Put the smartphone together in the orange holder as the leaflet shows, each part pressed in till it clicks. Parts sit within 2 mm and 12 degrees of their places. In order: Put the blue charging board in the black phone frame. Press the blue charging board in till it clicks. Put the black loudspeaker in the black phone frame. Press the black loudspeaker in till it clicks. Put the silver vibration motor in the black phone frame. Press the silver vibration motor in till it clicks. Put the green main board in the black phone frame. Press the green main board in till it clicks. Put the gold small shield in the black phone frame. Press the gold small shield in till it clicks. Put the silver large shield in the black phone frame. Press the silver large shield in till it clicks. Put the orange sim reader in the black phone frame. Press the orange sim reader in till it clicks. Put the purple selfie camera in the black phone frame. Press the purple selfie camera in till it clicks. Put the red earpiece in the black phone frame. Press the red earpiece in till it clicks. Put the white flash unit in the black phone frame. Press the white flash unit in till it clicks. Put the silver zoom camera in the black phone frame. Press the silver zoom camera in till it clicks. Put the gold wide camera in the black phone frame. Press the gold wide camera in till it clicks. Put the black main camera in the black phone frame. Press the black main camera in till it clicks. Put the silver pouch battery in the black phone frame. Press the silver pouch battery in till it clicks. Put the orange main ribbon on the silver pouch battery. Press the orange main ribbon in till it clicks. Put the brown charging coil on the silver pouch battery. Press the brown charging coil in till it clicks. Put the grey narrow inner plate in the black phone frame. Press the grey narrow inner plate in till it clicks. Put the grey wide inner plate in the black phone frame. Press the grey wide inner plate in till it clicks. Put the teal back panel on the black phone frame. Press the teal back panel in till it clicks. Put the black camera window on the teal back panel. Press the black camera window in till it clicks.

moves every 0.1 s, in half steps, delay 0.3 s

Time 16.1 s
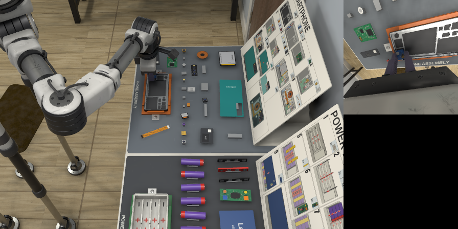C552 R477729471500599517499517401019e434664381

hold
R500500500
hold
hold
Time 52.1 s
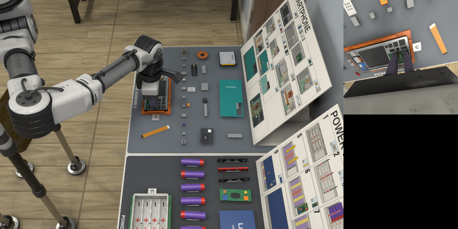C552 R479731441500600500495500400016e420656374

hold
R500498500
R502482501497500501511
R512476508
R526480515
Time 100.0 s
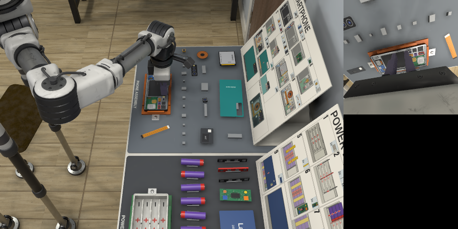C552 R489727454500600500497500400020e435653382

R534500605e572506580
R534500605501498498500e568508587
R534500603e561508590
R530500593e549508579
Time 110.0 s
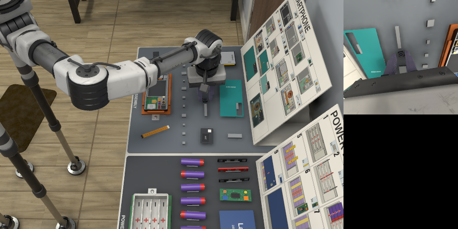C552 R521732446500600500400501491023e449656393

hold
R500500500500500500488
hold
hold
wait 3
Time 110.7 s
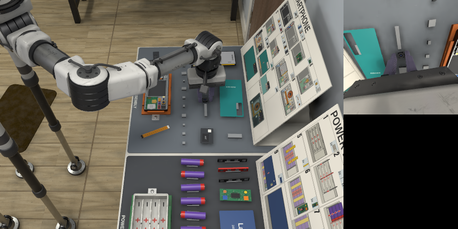C552 R521733446500600500400501491023e449657393

hold
R500500500500500500496
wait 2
R498486499500498500500
R494474498500494500500
R479472496500476500500e484480487
R465476492499458502500e474482478
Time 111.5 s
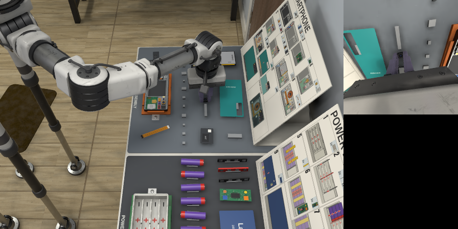C552 R521733446500600500400501491014e449657393

R453486488499442502500e469486475
R445496489502434501500e461496468
R444500488502430501500e460496470
R444498488500430500500
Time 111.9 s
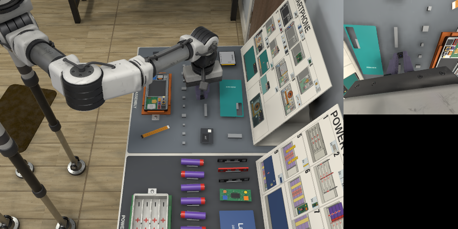C552 R517728445501600500403501475014e446654390

R444502488499432502500
R444500488501432503500
R444500488501430503500e460496477
R444500488500432500500
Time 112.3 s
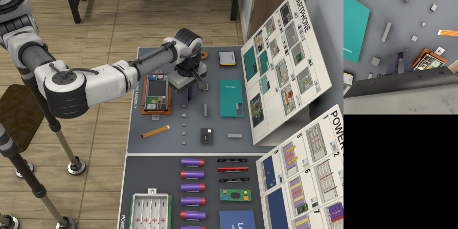C552 R505727442501600500427501432014e437653384

R450500489500440500500
R460500491500450500500
R473504494499464502500
R483508496499480502500
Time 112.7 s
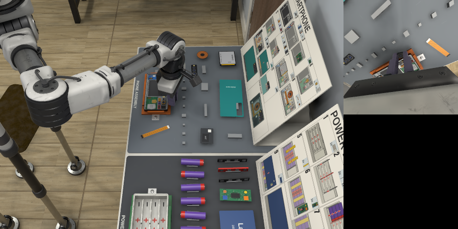C552 R494727439500600500469500405014e428653378

hold
R498504499502498501500
hold
R500500500500500500500
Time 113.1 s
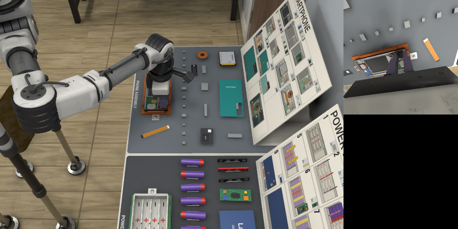C552 R487728438500600500496500400014e423654375

hold
hold
hold
R500504500
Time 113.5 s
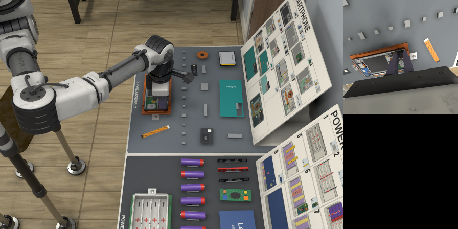C552 R487728438500600500497500400014e423654375

R500508500500498500500
R500508500
R500504500
R500502500
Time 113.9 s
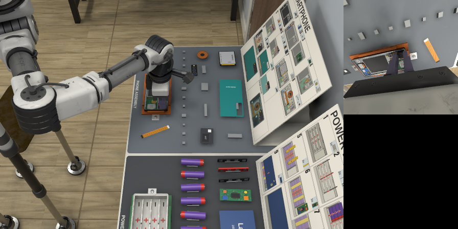C552 R487729438500600500498500400014e423654375

R500502500500500500510
R500502500500500500503
hold
hold
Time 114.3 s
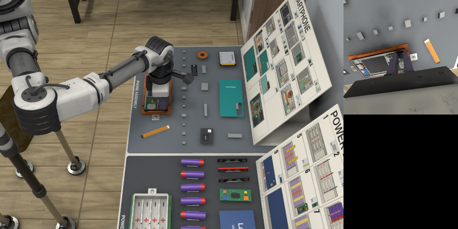C552 R487730438500600500498500400014e423655375

hold
hold
hold
R500496500e498492499
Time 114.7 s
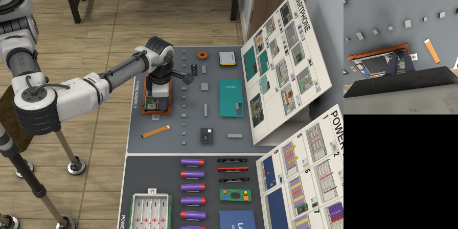C552 R487730438500600500498500400017e423655375

R499494497e499486502
R499494487e491492496
R497500479
R498504482
R497510493
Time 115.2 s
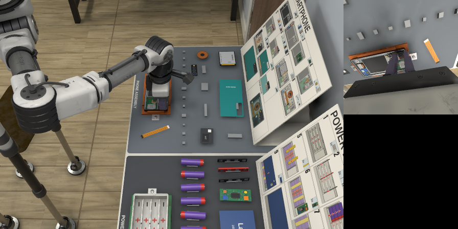C552 R487729437500600500498500400017e423653375

R500510500
R500512500
R500516500
R500520500
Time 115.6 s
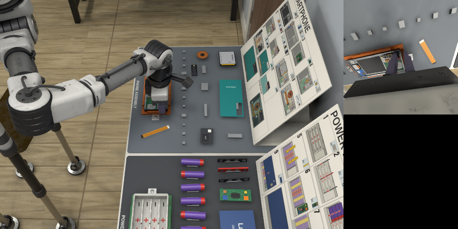C552 R486730434500600500498500400017e421654374

hold
hold
R500502500
R502488501
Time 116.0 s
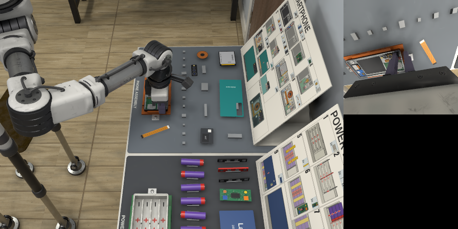C552 R486730434500600501498501400017e421655374

R508482510
R519482522498500499540
R539492539500500500540e554492527
R557498556500500500540
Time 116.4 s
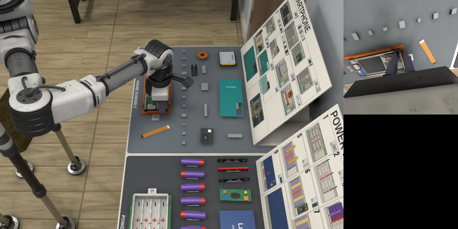C552 R487729435500600500498500400017e421654374

R569500571500500500540
R572500577500500500540
R573500578500500500540
R575500579499500497534e582504572
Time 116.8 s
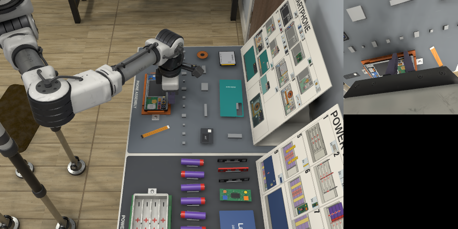C552 R496727444500600500498500400024e431653379

R576500578e575502575
R576500578e571508579
R576500578500498500500e564512582
R576500578e561510590
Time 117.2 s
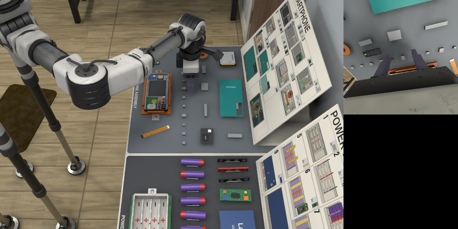C552 R511727461500600500498500400057e449656393

R576500578e553508591
R574500577
R565500568
R554500556
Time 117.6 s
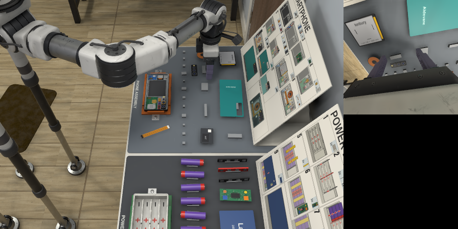C552 R527727478499600500499500400079e463658411

R537506536
R520512517
R508510505
hold
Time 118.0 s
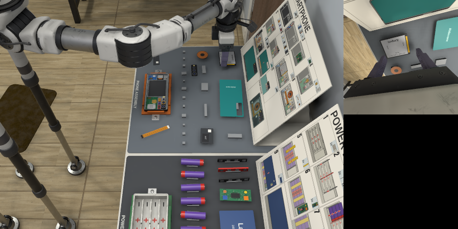C552 R540727491499600500499500400079e472660430

hold
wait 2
R500506500
R499510502
R499512502
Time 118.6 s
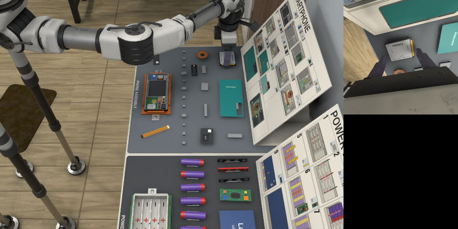C552 R541729493500600500499500400079e473662434

R500510500
R500508500
hold
R500502500
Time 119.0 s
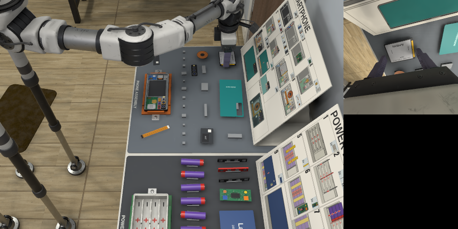C552 R541731493500600500499500400079e473663434

R500500500501500498487
hold
hold
hold
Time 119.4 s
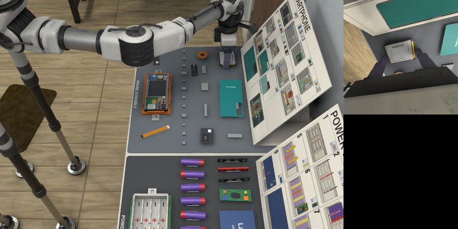C552 R541732493500600500499500400079e473663434

hold
hold
R500500500500500500494
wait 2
R497486498
R490474493e498478489
R464476479
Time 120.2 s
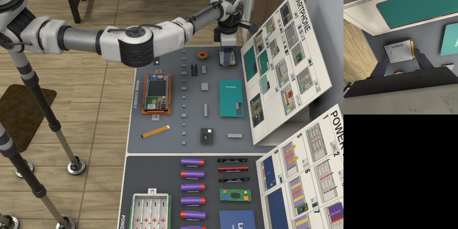C552 R541732493500600500499500400071e473663434

R433486464
R413492451
R402496446e455482407
R398500444501502503500e449482410
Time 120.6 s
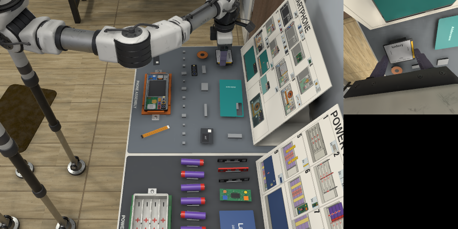C552 R536728490501600500499500400071e472660429

R395500444e442482413
R394502443e437486417
R395500442
R397500443
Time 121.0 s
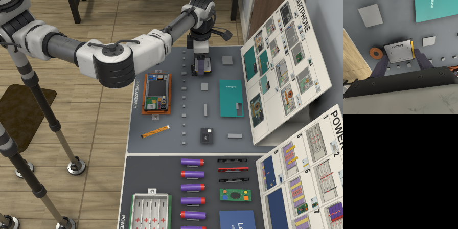C552 R513727477501600501498501400071e459656405

R397500445499502502500e428486434
R408500450
R424500458
R449506472
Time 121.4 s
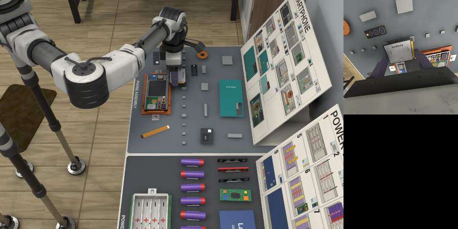C552 R494727467501600500498501400071e448654392

R471510486
R489508495
hold
hold
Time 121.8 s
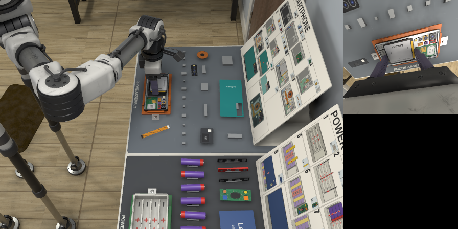C552 R480728459500600500497500400071e435653382

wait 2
R500506500
R500510500
R500510500
R500506500
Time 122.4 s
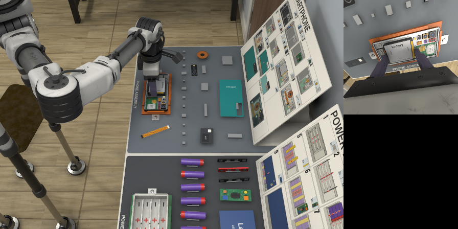C552 R480729459500600500497500400071e435653382

hold
R500502500500500500510
R500502500500500500503
hold
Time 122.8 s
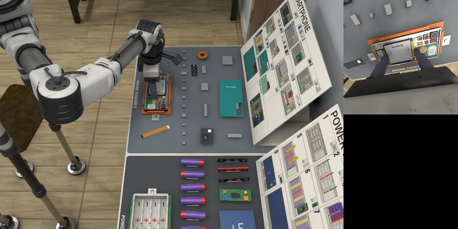C552 R480730459500600500497500400071e435654382

hold
hold
hold
hold
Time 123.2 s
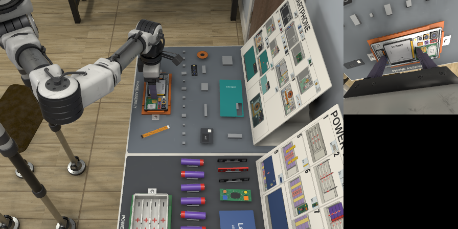C552 R480731459500600500497500400081e435654382

hold
hold
R508496498
R514492500500500500475
R512492500
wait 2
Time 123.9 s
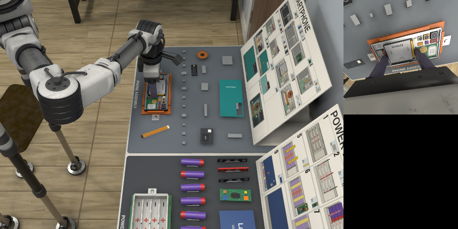C552 R480730458500600500497500400074e435654382

hold
hold
hold
R500504500
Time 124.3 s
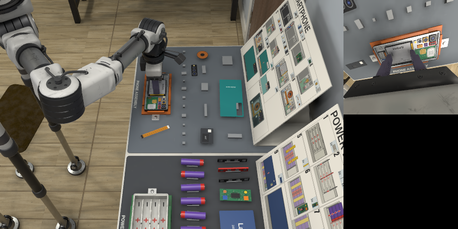C552 R482729458500600500497500400049e435654382

R500508500
R500512500e502500501
R500512500
R500516500
R500518500
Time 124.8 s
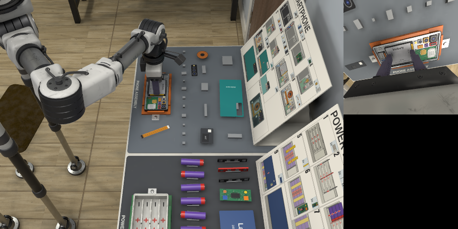C552 R482730458500600500497500400049e436654382

R500518500
R500518500
hold
hold
R500502500
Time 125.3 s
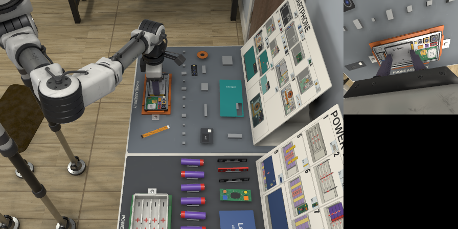C552 R482731459500600500497500400049e436654382

R499488497500502500540
R499480490500508500540
R500478478500516500540
R499488457500530500540
R500498438500544500540e451490473
R498500425500556500530e444486473
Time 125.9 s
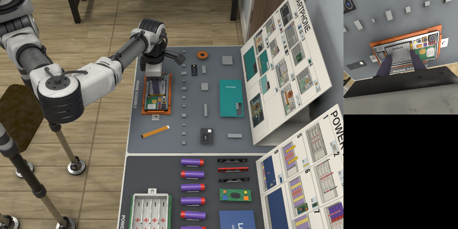C552 R482729458500600500495500400049e435653382

R497500420500560500500
R499500416500562500500
R499500416500562500500
R498500418499560502500e445492481
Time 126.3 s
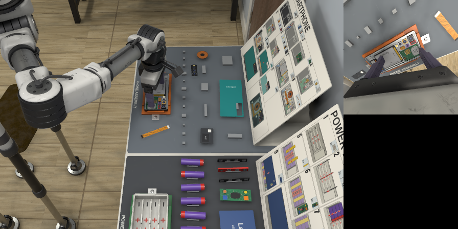C552 R481727444500600500460501408102e422651375

R497502420499558502500e449488486
R499502428498554499500e457494489
R500502438498546499500e463498491
R500508460500528500500
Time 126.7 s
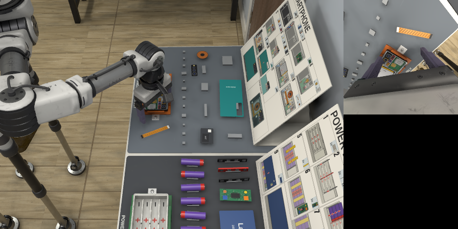C552 R481727428500600501428500431102e412651372

R499514480500514500500
R499512494
hold
hold
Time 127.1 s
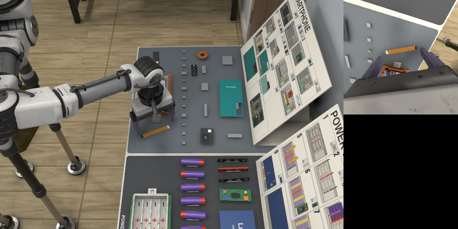C552 R481728415500600500410500457102e405650370

hold
hold
R501510498500502500500
R501520498
R502522501
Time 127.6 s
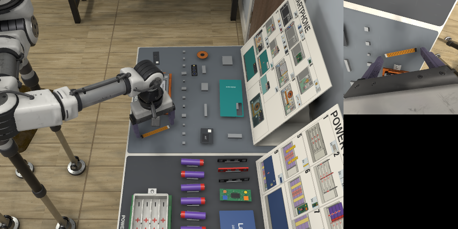C552 R481729415500600500409500459102e404651369

R502516501
R500510500
R500506500
R500504500
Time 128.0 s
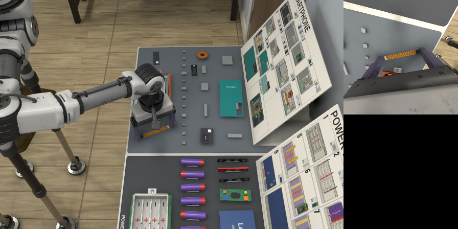C552 R481733415500600500408500460102e405653369

hold
R500504500500500500488
hold
hold
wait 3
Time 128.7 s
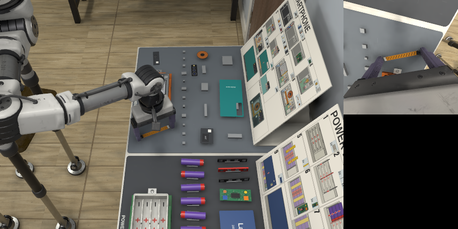C552 R481734414500600500408500460101e405654369

hold
R500504500500500500496
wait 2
R502490501
R500478504500496500500
R498466522500484500500
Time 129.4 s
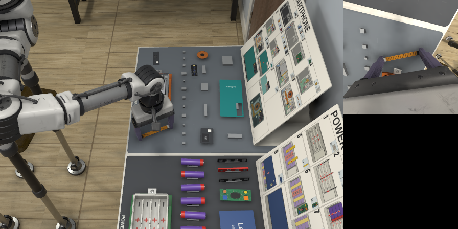C552 R481734414500600500408500460093e405654369

R495466542499470502500e517478506
R494478561499456502500e530482510
R492494571500448500500e536492511
R492500576500444500500
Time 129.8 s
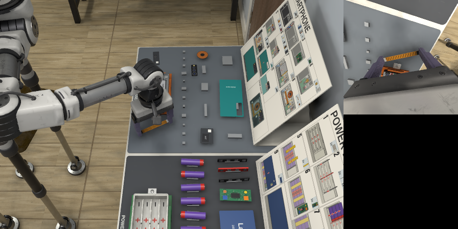C552 R481729418500600500412501453093e405652370

R493500574502444501500
R493500574502446501500
R493500574500446500500
R490500574500444500500e552500522
